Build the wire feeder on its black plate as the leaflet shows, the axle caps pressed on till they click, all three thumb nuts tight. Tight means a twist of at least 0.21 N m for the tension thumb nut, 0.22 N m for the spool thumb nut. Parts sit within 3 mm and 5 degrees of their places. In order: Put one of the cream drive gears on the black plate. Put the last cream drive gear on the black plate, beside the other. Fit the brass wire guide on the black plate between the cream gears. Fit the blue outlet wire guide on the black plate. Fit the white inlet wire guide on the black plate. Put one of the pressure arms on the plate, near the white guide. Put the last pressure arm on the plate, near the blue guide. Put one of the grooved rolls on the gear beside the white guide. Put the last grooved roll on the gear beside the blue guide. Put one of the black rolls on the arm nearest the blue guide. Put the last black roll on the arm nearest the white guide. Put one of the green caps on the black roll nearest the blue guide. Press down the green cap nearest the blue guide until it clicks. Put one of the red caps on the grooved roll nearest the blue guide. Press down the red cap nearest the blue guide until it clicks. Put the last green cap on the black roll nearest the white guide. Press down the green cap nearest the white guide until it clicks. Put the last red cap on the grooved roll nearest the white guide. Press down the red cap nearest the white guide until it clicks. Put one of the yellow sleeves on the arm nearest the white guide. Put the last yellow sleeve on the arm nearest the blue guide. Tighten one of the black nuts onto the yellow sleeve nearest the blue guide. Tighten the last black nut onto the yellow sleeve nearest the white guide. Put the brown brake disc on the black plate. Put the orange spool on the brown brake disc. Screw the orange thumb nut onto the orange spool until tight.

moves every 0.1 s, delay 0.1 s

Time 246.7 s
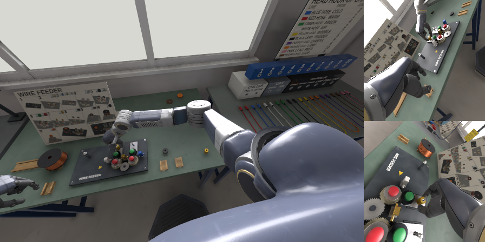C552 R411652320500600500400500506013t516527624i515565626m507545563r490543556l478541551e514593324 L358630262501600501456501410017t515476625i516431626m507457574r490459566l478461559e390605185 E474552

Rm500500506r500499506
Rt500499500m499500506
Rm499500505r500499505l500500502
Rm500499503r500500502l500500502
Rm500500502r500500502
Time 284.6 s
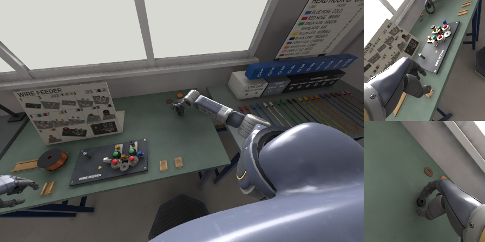C552 R494658386500600500456500590036t515521624i524572625m506572625r490540566l479539560e569604314 L358630262501600501456501410017t515476625i516431626m507457574r490459566l478461559e389605185 E474552

R501501500500500499500t500509500i500494500m500495500
Rt500500499i500498500
Rt500506498i499496498m500497498r500500499l500500499
Rt501512496i499493497m500494497r500500497l501500497
Rt501516496i499492498m500493497
R501499499r500500497l501501497
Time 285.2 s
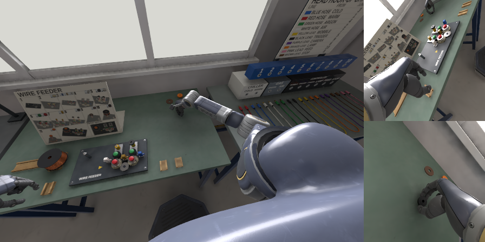C552 R494659386501600500456500590023t515526624i524565625m506564625r490540565l479539558e568604314 L358630262501600501456501410017t515476625i516431626m507457574r490459566l478461559e389605185 E474552

R501495499r500500497l501500497
R501483499l500500498e504491504
R499469498r500500497l500500498e505485507
R495458494500498500500e504483509
R487456488500496500500r500501497l500501498e501483510
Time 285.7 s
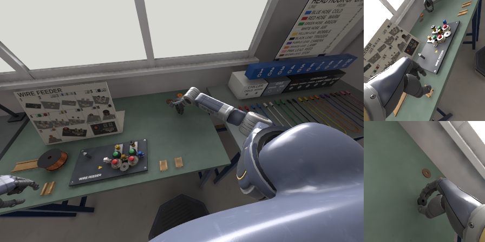C552 R494652385500600500456500590022t515527624i524565626m506564625r490540560l479539554e570601316 L358630262501600501456501410017t515476625i516431626m507457574r490459566l478461559e389605185 E474552

R475467479500492500500e494487511
R465481471500489500500e488493510
R461492468500488500500i498492497r500501499l500501499e484499508
R460499467500488500500e481501508
R460501466499488501500e479501508
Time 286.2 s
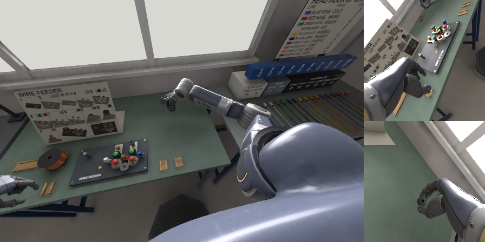C552 R481637375500600501444500583022t515527624i524565626m506564625r490541557l479540552e566595321 L358630262501600501456501410017t515476625i516431626m507457574r490459566l478461559e389605185 E474552

R460500466499488501500r499501499l500501499e477500508
R460499466500488501500e475500507
R460500466500488500500e473499507
R460500466500488500500e471499507
R460500467500488501500e469498506
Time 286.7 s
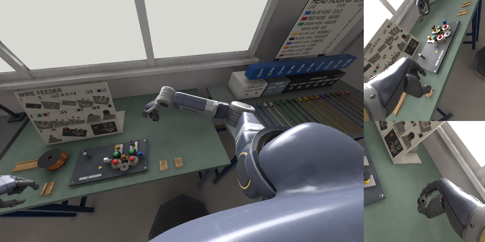C552 R455638355500600500425500566023t515527624i523565625m506564625r490542556l478542551e553595325 L358630262501600501456501410017t515476625i516431626m507457574r490459566l478461559e389606185 E474552

R460500467500488501500e468498504
R461500466500488500500e466497503
R461499466500488501500e465497501
R460499467500488501500e464496499
R461499467500488501500e462495497
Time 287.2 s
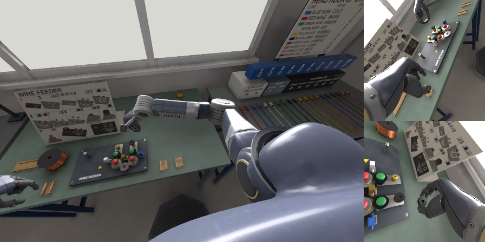C552 R432638336500600500412500547023t515527624i523565625m506564625r490542556l478542551e535594327 L358630262501600501456501410017t515476625i516431626m507457574r490459566l478461559e390605185 E474552

R463501467500488501500e463497494
R467504471500490501500e467499492
R474508477500492501500e473499492
R484511486500495501500
R494511494
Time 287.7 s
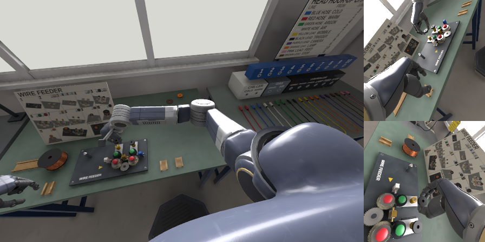C552 R412640321500600500404500528023t515527624i523565625m506564625r490542556l478542551e516592325 L358631262501600501456501410017t515476625i516431626m507457574r490459566l478461559e390606185 E474552

R500506498500499500500
hold
hold
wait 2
R501500500
R501501501
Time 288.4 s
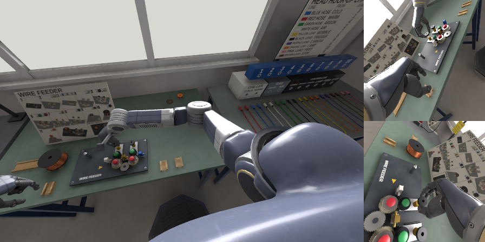C552 R410644319500600500403500525023t515527624i523565625m506564625r490542556l478542551e514593323 L358631262501600501456502410017t515476625i516431626m507457574r490459566l478461559e390606185 E474552

R502502501
R502502500
R501503499
R501503499
R502503499
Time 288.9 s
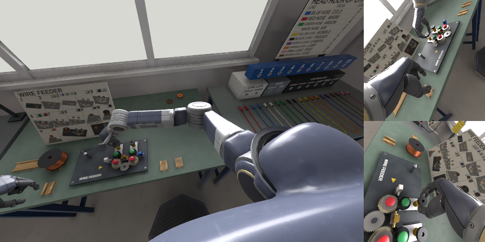C552 R410645319500600500403500525023t515527624i523565625m506564625r490542556l478542551e514594323 L358631262501600501456501410017t515476625i516431626m507457574r490459566l478461559e390606185 E474552

R502502500
hold
hold
R501500499500520500500e493519487
R501500499500541500500e484528477
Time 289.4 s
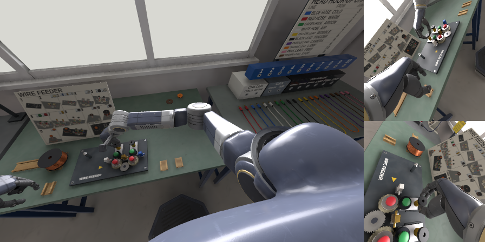C552 R410646319500600500403500525023t515527624i523565625m506564625r490542556l478542551e514595323 L358631262501600501456501410017t515476625i516431626m507457574r490459566l478461559e390606185 E474552

R501500499501549500500
R501500499501550500500t502513497i499494499m500495499r500501500
R501499501501535500500t501505499i500497500m500498500
R500499503t500499500i500501500m500501500r500499500
R493499505t501498500i500502500m500502500r500499500
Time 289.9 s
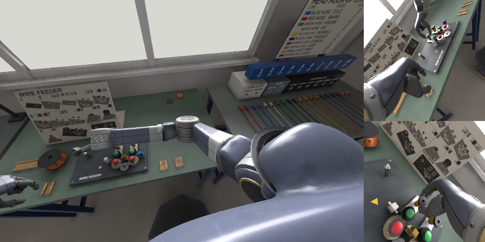C552 R410646320500600500449500586023t514527624i524565625m506565625r490543556l478542551e502602312 L358630262501600501456502410017t515476625i516431626m507457574r490459566l478461559e390606185 E474552

R485499507t501498500i500504500m500504500
R481499511t502500500i500505500m500505500
R483500517t502500499i500509500m500510500r500500503l500499503
R493500524t501503499i500508500r500499504e494490502
R505500527t498503499i500506500r500497505l501498506
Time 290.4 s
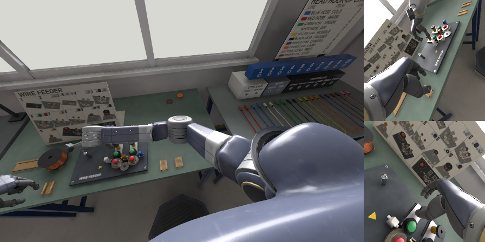C552 R403646324500600500450500587042t517514625i524571625m506571625r490542557l478542551e495598310 L358630262501600501456502410017t515476625i516431626m507457574r490459566l478461559e390606186 E474552

R516499518t496503499r500499506l501499503
R525500503t493501500l500500503
R522500490500500500500t494497500r500501503l500500502
R515501482t495493501r500500502
R504501480t498491501
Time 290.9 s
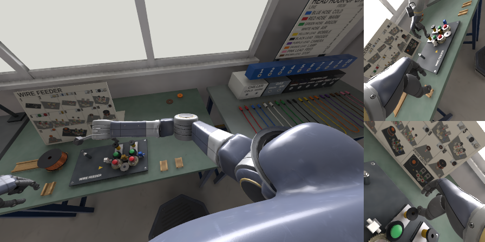C552 R409646329500600500451499587038t514524623i524576625m506577625r490540565l478540557e502600313 L358630262501600501456501410017t515476625i516431626m507457574r490459566l478461559e390606184 E474552

R495501481t501490501l501500501
R487499487
R483499495t507496501l500499501
R483499504t508501501l500499501
R486499512t508506501
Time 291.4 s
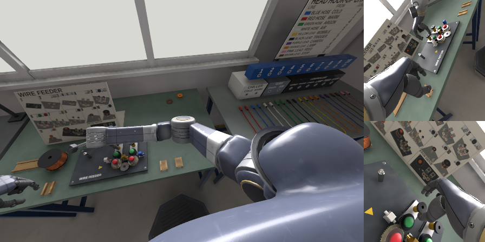C552 R406647323500600500451500587054t509508624i524576625m506577625r490540566l479540559e498600310 L358630262501600501456502410017t515476625i516431626m507457574r490459566l478461559e390606185 E474552

R494499520t505510500
R505499524t502512500e505495508
R516499516t498511499
R524499504t494509500
R523500491t492502500
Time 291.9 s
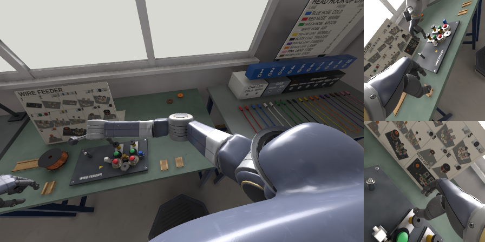C552 R404646330500600500451500587046t524515624i524577625m506577625r490540566l478539560e498597312 L358631262501600501456502410017t515476625i516431626m507457574r490459566l478461559e390606185 E474552

R516501483t491495501
R505502479t493489501
R495502479t498486501
R487501485t502486501
R482500492t507490501
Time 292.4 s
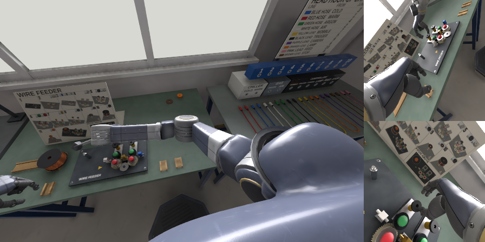C552 R410646324500600501451500587040t506522623i524577625m506577625r490540566l478539560e501601312 L358630261501600501456501410017t515476625i516431626m507457574r490459566l478461559e389606185 E474552

R482499503t511497501
R485499513t512504501
R494499520t509509501
R506499523t504512501e505495507
R517499516t499512500
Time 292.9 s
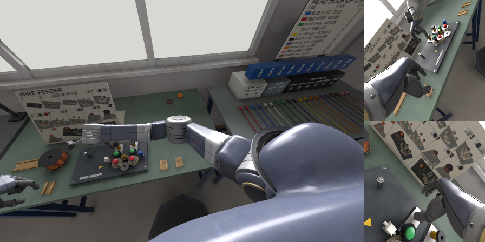C552 R402647326500600500451500587057t518505624i524577625m506577625r490540566l478539560e495598310 L358630262501600501456502410017t515476625i516431626m507457574r490459566l478461559e390606186 E474552

R524499504t496509500
R523501492t493502500
R517502484t491494501
R506503479t489487502
R496503477t492482502
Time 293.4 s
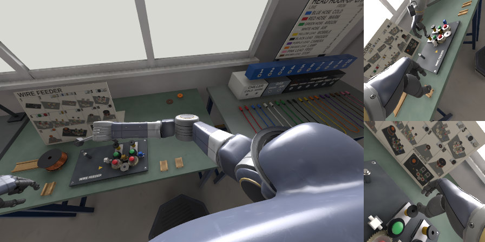C552 R410646328499600501452499588030t519532622i524577625m506577625r490540566l478539560e503601313 L358631261501600501456501410017t515476625i516431626m507457574r490459566l478461559e390606184 E474552

R488502482t497479502
R482501490t505482502
R481500501t509491501
R484499512t512500501
R493499521t510507501
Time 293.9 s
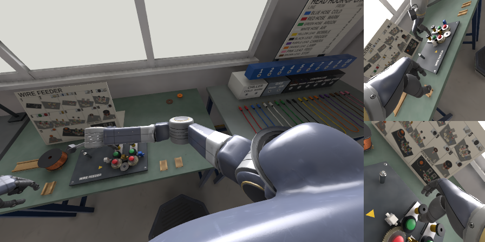C552 R404647323501600500451500587058t507504624i524577625m506577625r490540566l478539560e496599310 L358631262501600501456502410017t515476625i516431626m507457574r490459566l478461559e390606185 E474552

R503499526t507512501e503494507
R508499521t500515500
R506499511t496514500
Rt491511499
R502499500t494505500
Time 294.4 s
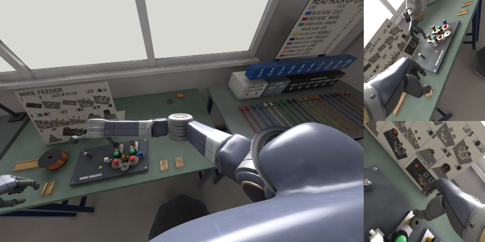C552 R404647332500600500451500587050t523512625i524577625m506577625r490540566l478539560e497597311 L358631262501600501456501410017t515476625i516431626m507457574r490459566l478461559e390606185 E474552

R502499499t496500500
R510500495
R520500491
R521500488t499497500
R515501483500499500500t499493501
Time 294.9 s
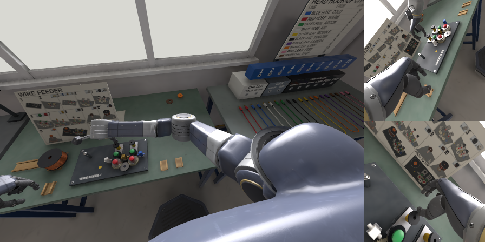C552 R408647331500600501451499587039t516523624i524577625m506577625r490540566l478539560e501599313 L358631262501600501456502410017t515476625i516431626m507457574r490459566l478461559e390606185 E474552

R504501479t501490501
R495500480t502490501
R487500485t505492501
R482499494t507496501
R482499504t507501500
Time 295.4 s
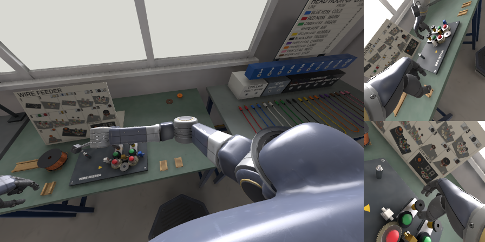C552 R409647323500600501450499587048t510513624i524577625m506577625r490540566l478539560e500601311 L358630262501600501456502410017t515476625i516431626m507457574r490459566l478461559e389606185 E474552

R486499513t505505500
R496499520t502507500
R507499522t499508500e505496508
R517499514t496507500
R524500503
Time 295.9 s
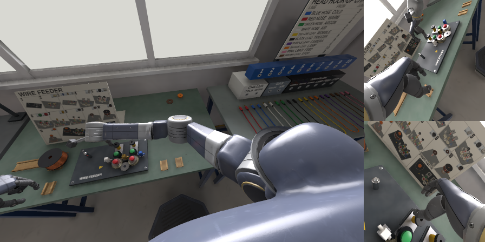C552 R403647329500600500450500587047t524515625i524577625m506577625r490540566l478539560e497597311 L358631262501600501456502410017t515476625i516431626m507457574r490459566l478461559e390606185 E474552

R522501492t491499500
R517502485t490493500
R513501484t494489500
R512499487t497489500
R505499485500494500500t501495500
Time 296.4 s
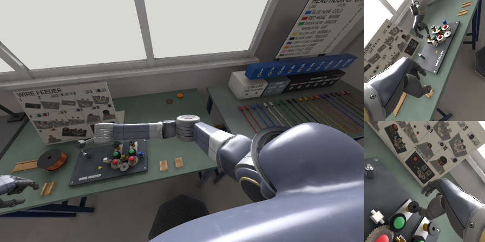C552 R412647326500600501450499587042t512520624i524577625m506577625r490540566l478539560e504602313 L358630262501600501456501410017t515476625i516431626m507457574r490459566l478461559e390605185 E474552

R495501478500485500500t503499501
R493500482500474500500t503501501e508498506
R498499492500464500500e518496513
R502499500499459500500t501501500
R502499501499458500500
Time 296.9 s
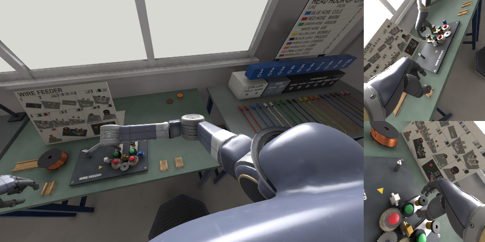C552 R411647319500600501427499568046t514516625i524577625m506577625r490540566l478539560e510602316 L358630262501600501456502410017t515476625i516431626m507457574r490459566l478461559e390605185 E474552

R501498500500459501500
R501498500500460501500
R501499501500460501500e496487506
R501499501499461500500
R501498501499471501500
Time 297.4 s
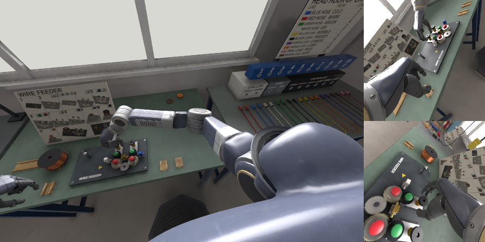C552 R411648319500600501401500489045t515516624i524577625m506577625r490540566l478539560e514598321 L358630262501600501456502410017t515476625i516431626m507457574r490459566l478461559e390606185 E474552

R501498499499487501500
hold
hold
hold
hold
Rt500505500i500495500m500495500
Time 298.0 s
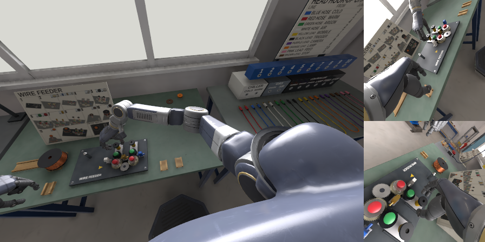C552 R411647319500600500407500463045t515516624i524577625m506577625r490540566l478539560e511597320 L358630262501600501456501410017t515476625i516431626m507457574r490459566l478461559e390606185 E474552

Rt500512500i500488500m500488500
Rt500512500i500488500m500488500
Rt500511500i500488500m500488500
Rt500509500i500494500m500499500
Rt501506498i499497499m500496498
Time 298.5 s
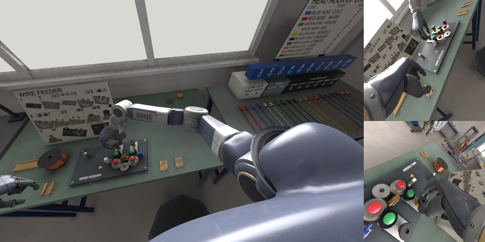C552 R411647319500600499407500463024t515527625i524565626m506566626r490540566l478539560e511597320 L358630262501600501456502410017t515476625i516431626m507457574r490459566l478461559e390606185 E474552

Rt502516495i498493497m499492496r500501498l501501498
Rt502523492i498489496m499488495r500500497
R502499499500502500500t502518494i499491497m499490496l501500497
R502499499500514500500t502519494i499489497m500489496r500500497l500500497
R501499500500526500500r500500497e512501505
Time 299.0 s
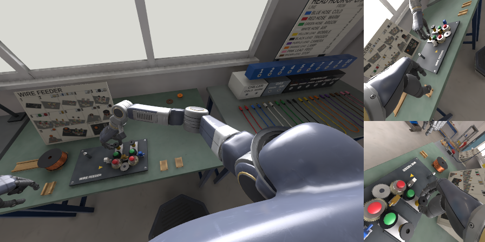C552 R411647319500600500407500464022t515528624i524564625m506566625r490540563l479540557e511597320 L358630262501600501456501410017t515476625i516431626m507457574r490459566l478461559e390606185 E474552

R502499500501530501500i498490497r500500497l500500498
R502499500501530500500r500500497l501501498
R501499500500531500500
R502499500500531500500t506521493i498489496m499486494r500501497l500501498
R502499501500531500500t507524492i498488496m499485494l500500498
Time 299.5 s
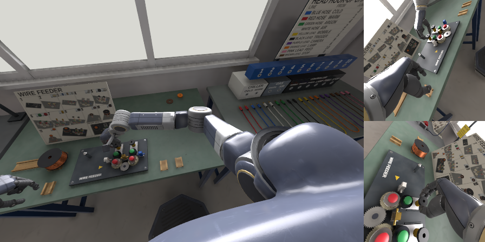C552 R411647319499600500403499523021t512528624i524563625m507566626r490540559l479541554e515598321 L358630262501600501456502410017t515476625i516431626m507457574r490459566l478461559e390605185 E474552

R502499501500529500500t509527490i497487495m499483493l500500498e488501494
R502499501500522500500i497487496r500501499l500501499
R502499500500498500500l500501499
Rt511527490r500501499
R502499500
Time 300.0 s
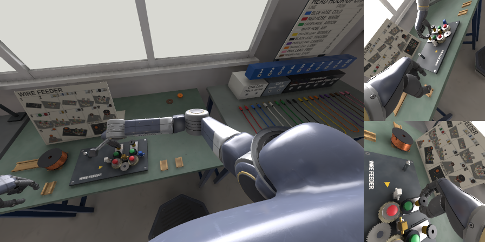C552 R411647319499600500413499550021t511529624i525563625m507566626r490541557l478541551e513599320 L358630262501600501456502410017t515476625i516431626m507457574r490459566l478461559e390605185 E474552

hold
Ri497486495r499502499
R502499499500501500500
R502499499500508500500
R502499500500517500500
R502499500500522500500t511526490
R502499500500524500500
